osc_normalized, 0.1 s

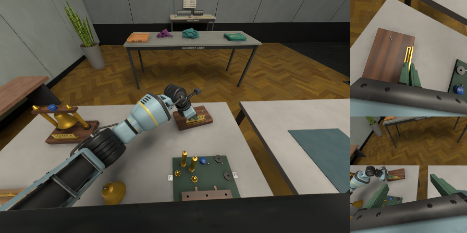R 404 -421 1290, 71 25 -65, 30 -95 -4, 110. L 575 -130 902, 12 -52 -84, -97 -24 1, 3. Base. Camera 165 -4 1367, 67 -3 -74, -4 -100 0

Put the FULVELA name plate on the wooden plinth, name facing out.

[0.000, 0.000, 0.000, 0.000, 0.000, 0.000, -1.00, 0.011, 0.007, -0.005, 0.000, 0.000, 0.000, 1.00, 0.000, 0.000, 0.000]
